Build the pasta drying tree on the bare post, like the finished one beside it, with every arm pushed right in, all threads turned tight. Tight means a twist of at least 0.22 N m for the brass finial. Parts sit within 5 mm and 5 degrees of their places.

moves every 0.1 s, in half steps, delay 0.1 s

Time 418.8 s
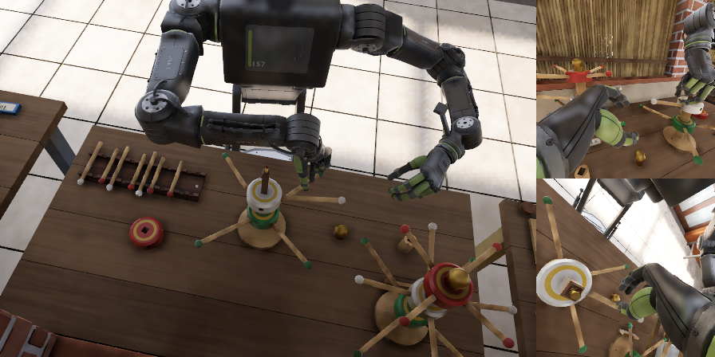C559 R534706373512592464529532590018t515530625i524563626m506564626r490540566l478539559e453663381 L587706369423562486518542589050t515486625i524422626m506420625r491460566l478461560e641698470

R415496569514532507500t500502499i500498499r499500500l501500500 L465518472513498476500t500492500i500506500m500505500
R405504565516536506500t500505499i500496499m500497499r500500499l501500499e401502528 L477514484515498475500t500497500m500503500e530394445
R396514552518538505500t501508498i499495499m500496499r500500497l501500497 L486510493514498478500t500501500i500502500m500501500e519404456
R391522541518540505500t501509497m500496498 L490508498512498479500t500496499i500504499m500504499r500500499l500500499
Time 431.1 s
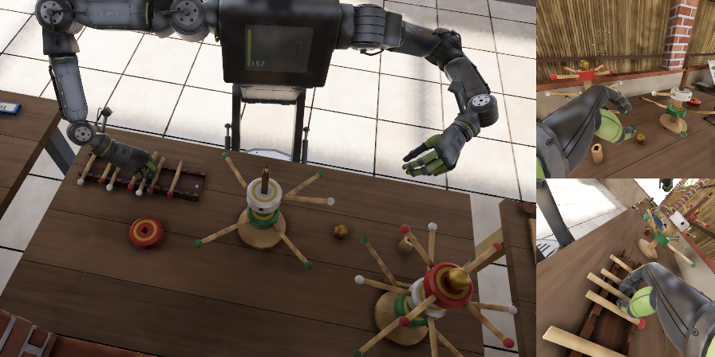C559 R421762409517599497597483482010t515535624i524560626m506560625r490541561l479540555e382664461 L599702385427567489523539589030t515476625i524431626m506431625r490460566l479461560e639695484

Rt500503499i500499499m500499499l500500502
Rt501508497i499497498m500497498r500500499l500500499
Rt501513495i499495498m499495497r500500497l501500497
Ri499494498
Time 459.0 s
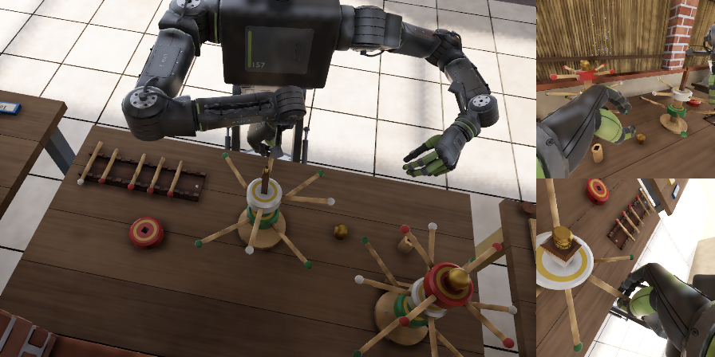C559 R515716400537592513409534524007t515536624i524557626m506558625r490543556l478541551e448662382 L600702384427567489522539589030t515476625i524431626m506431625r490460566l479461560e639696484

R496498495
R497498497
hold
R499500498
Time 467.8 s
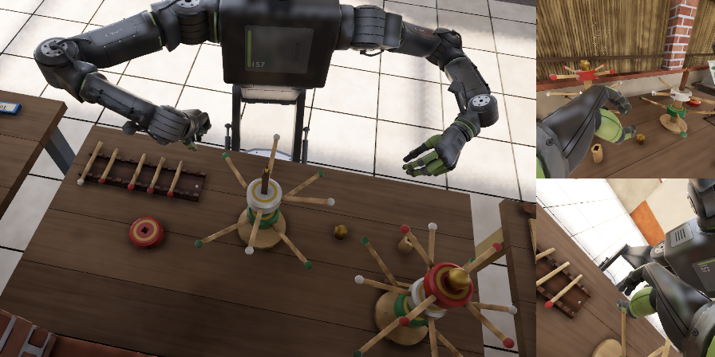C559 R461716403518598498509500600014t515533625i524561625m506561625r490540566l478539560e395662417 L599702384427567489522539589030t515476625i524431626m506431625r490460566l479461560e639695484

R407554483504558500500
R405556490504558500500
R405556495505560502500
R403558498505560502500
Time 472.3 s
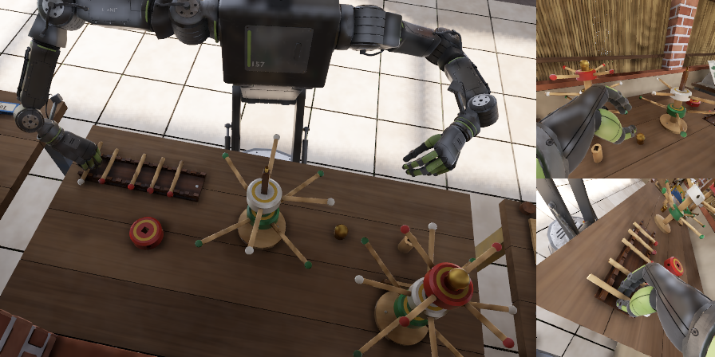C559 R378762417495600501598505482009t515534625i524558626m507558626r490540566l478539560e382664465 L599702385427567489523539589030t515476625i524431626m506431625r490460566l479461560e639695484

Rt501516495i499494498m499494497
Rr500500497l501500497
Rr500500497l501500497
Ri498494498r500500497
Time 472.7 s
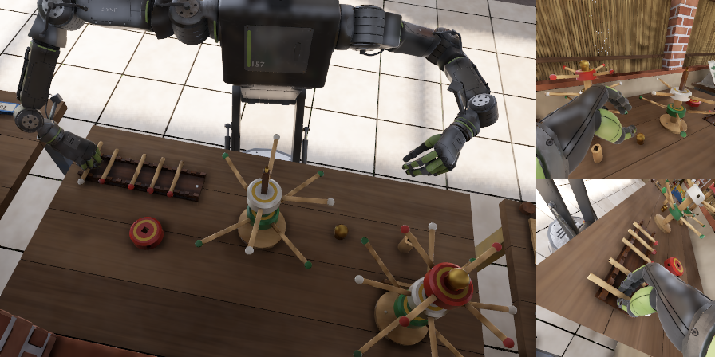C559 R378762418495600501598505482007t515536625i524558626m506558625r490540563l479539557e382664465 L599702385427567489523539589030t515476625i524431626m506431625r490460566l479461560e639695484

Rr500500497l500500498
Rt501511496i499495498m500496498
Rt500504499i500498499m500498499r500500501l500500501
Rt500499500i501501500m500501500
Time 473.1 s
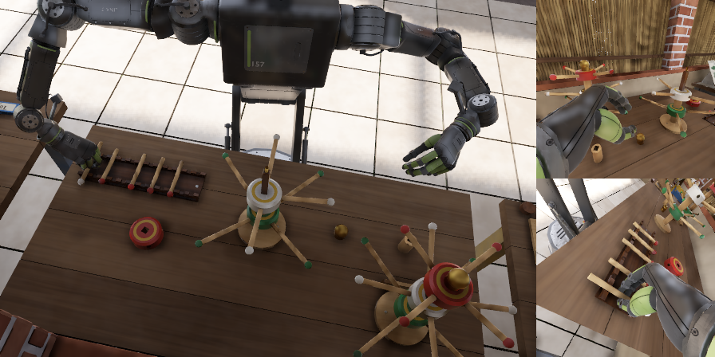C559 R378762418495600501598505482007t515536625i523558625m506558625r491540559l479539554e382664465 L599702385427567489523539589030t515476625i524431626m506431625r490460566l479461560e639695484

Rt500497500i500504500m500503500
Rt500497500i500504500m500504500
Rm500502500
hold
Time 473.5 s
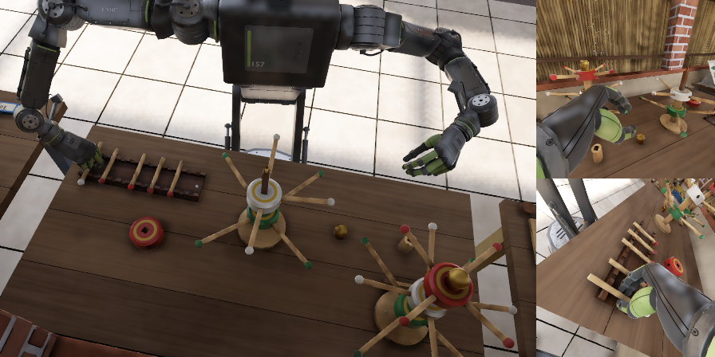C559 R378762417495600501598505482014t515532625i524561625m506561625r491540561l479539555e382664465 L599702385427567489523539589030t515476625i524431626m506431625r490460566l479461560e639695484

R500498500r500500502l500500502
R498498501t500507499i500495500m500496500r499501505l500500504
Rl500500504
R500500500i500495500m500496500
Rt501502500i500499500m500499500
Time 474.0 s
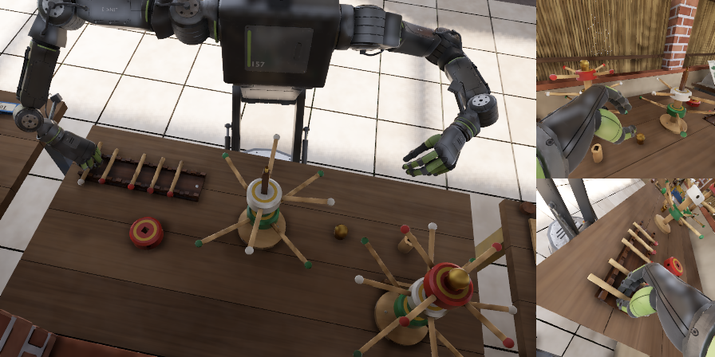C559 R378762418495600501598505482009t515535625i524559626m506559625r490540565l479539559e382664466 L599702385427567489523539589030t515476625i524431626m506431625r490460566l479461560e639695484

Rt501507498i499497499m500498499r500500499l500500499
Rt501512496i499495498m500496498r500500497l500500497
Rt501515495i499494497m500494497l501500497
Rt501513495r500500497
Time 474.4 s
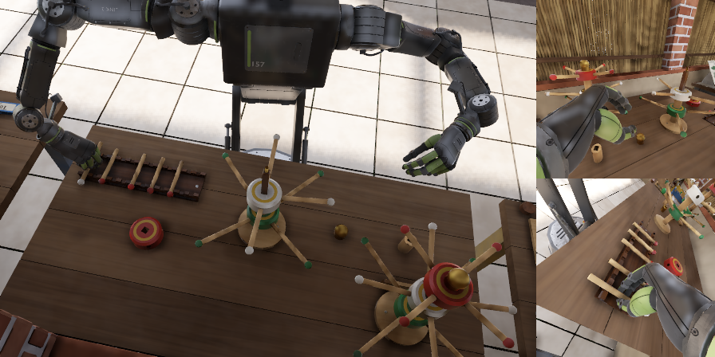C559 R378762418495600501598505482008t515536624i524558626m506559625r490540564l478539558e382664466 L599702385427567489523539589030t515476625i524431626m506431625r490460566l479461560e639695484

Rt501514496i498493498r500500497l501501498
Rm499494497l501501498
Rr500500497l500500498
Ri499493498l500500498
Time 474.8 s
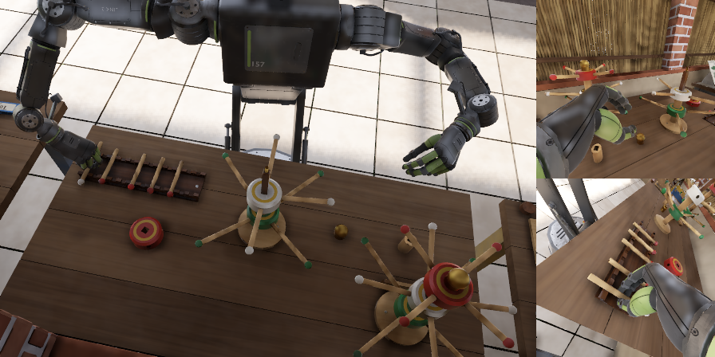C559 R378762418495600501598505482007t515536625i523558626m506558625r490540561l479540555e382664466 L599702385427567489523539589030t515476625i524431626m506431625r490460566l479461560e639695484

R500494500t502514495r500501497l500500498
R502486499
R504470498r500501498l500501498
R506456493501502502500
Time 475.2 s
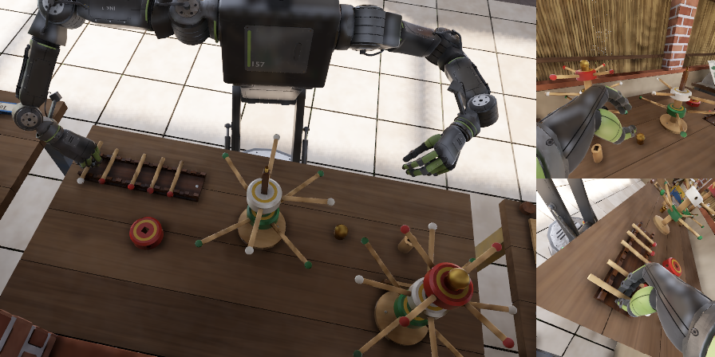C559 R378760417495600501598505482007t515536624i524558626m506558625r490541558l479540553e382663467 L599702385427567489523539589030t515476625i524431626m506431625r490460566l479461560e639695484

R520450480502508505500r500501498
R539448465506514508500
R556450450508522514500
R568454438509528516500
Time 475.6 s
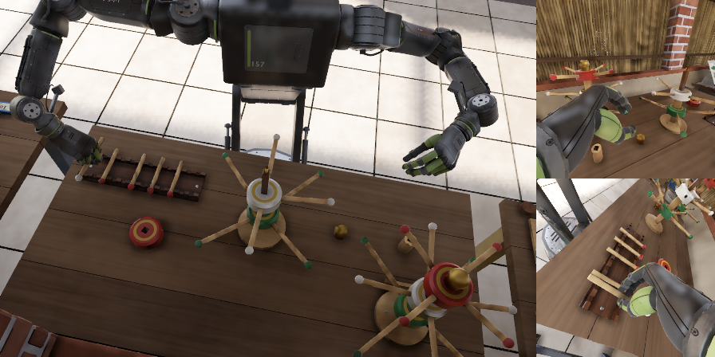C559 R384748412490599505596511475007t515536624i524558626m506558625r490542556l478541551e383661472 L599702385427567489523539589030t515476625i524431626m506431625r490460566l479461560e639695484

R572458436511530515500
R575460437511532515500
R576462439511534515500
R576464441511534515500
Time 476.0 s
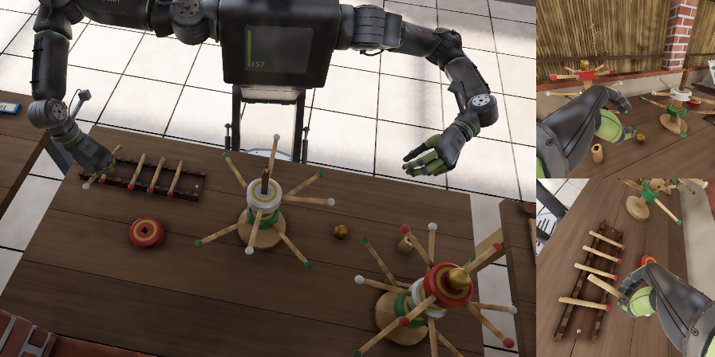C559 R399739398480597516586525455007t515536624i524558626m506558625r490542556l478541551e382661469 L599702385427567489523539589030t515476625i524431626m506431625r490460566l479461560e639695484

R575466444509536516500
R579466446509538516500
R583466451509542516500e506516421
R585468455508544514500e511508409
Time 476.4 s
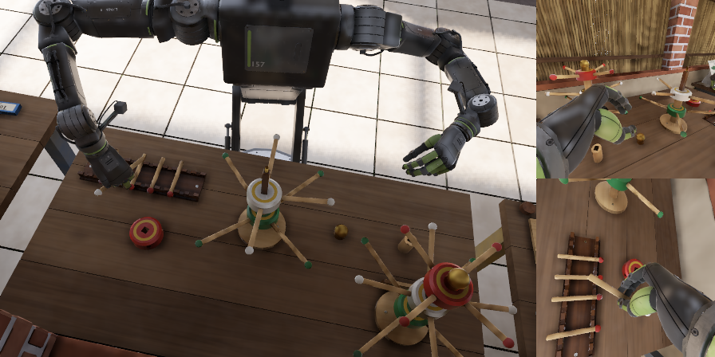C559 R416731386475592529567538437007t515536624i524558626m506558625r490542556l478541551e382664456 L599702385427567489523539589030t515476625i524431626m506431625r490460566l479461560e639695484

R589468459508548514500
R593468464507550516500
R597468471506552517500
R597466478503554516500
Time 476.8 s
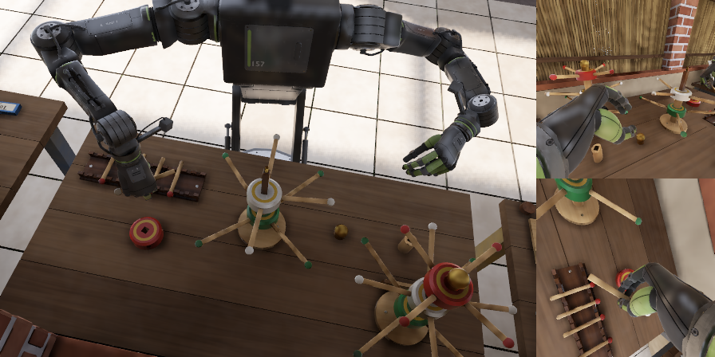C559 R436724378477587543536549420007t515536624i524558626m506558625r490542556l478541551e386666435 L599702384427567489523539589030t515476625i524431626m506431625r490460566l479461560e639695484

R600466488502556514500
R603464495500556515500
R600466498499552516500e573482405
R594472499498546514500e576476415
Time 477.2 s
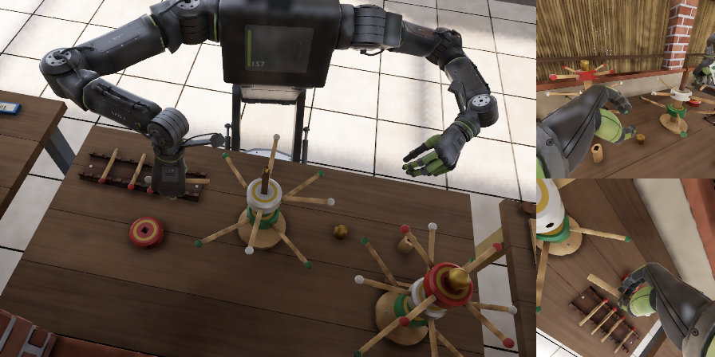C559 R459716375486585551495551414007t515536624i524558626m506558625r490542556l478541551e398665413 L599702384427567489523539589030t515476625i524431626m506431625r490460566l479461560e639695484

R579488499498532510500e568470436 Le500502500
R561502499498518505500e556474455
R541508499t501513496m500494498r500501499l500501499
R525508497500504500500
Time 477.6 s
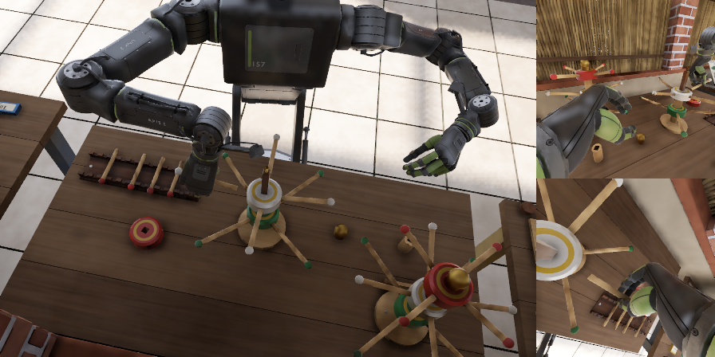C559 R475714375491585552474549416007t515536624i524558626m506558625r490542556l478541551e413660398 L600702384427567489522539589030t515476625i524431626m506431625r490460566l479461560e639695484

R513506499
R506504499
hold
hold
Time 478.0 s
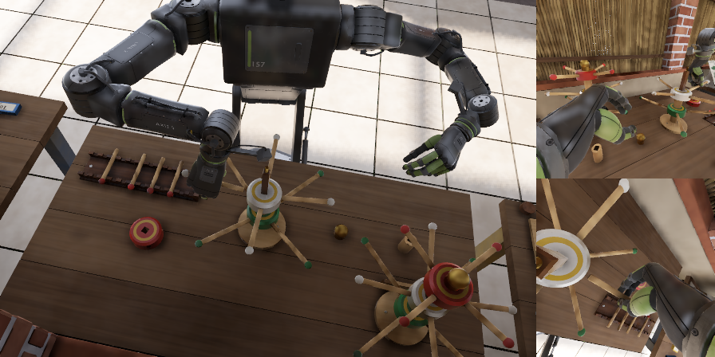C559 R478715374491585552473549417007t514536625i524558626m506559625r490543555l478542550e416660395 L599702384427567489523539589030t515476625i524431626m506431625r490460566l479461560e639695484

hold
hold
R498500501
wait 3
R498500501
R496500502
hold
hold
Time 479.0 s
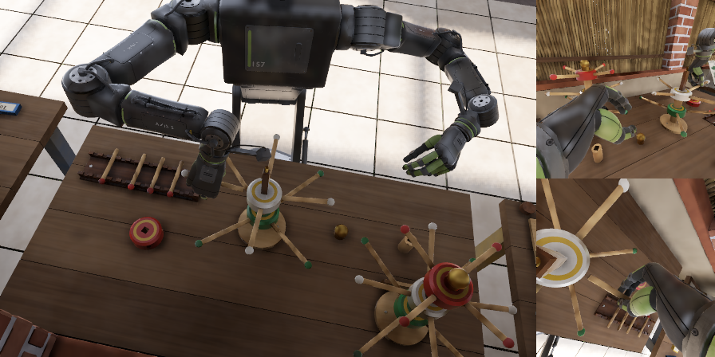C559 R478715374491585552473549417007t514536625i524558626m506559625r490543555l478542550e416660395 L600702384427567489523539589030t515476625i524431626m506431625r490460566l479461560e639695484

hold
R501502502
R503504501
R504504500
R506504499
R506504499
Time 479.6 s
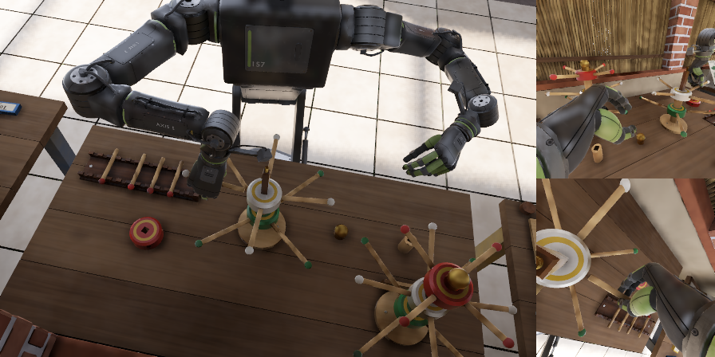C559 R478715374491585552473549417007t514536625i524558626m506559625r490543555l478542550e416660395 L599702384427567489523539589030t515476625i524431626m506431625r490460566l479461560e639695484

R504502500
R504498498
R504498498
R504498500
